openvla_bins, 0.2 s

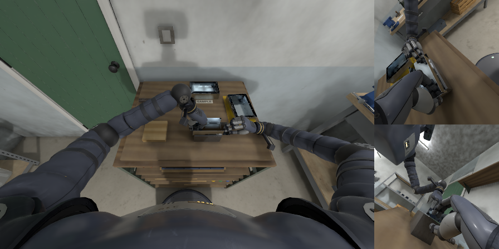R 201 30 622, -90 23 36, -43 -51 -75, 20, tips 15 29 124, 24 65 125, 6 64 125, -10 40 66, -22 39 59. L 34 25 613, -24 55 80, -97 -14 -19, 0, tips 14 -35 123, 20 -47 122, 5 -49 123, -10 -43 56, -22 -42 51. Base. Head 0 56. Camera 614, 0 -56 -83

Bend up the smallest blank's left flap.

121 128 129 128 127 129 55 128 128 128 128 128 128 128 128 128 128 128 128 128 128 128 129 128 128 128 116 138 0 128 128 128 128 128 128 128 128 128 128 128 128 128 128 128 128 128 128 128 128
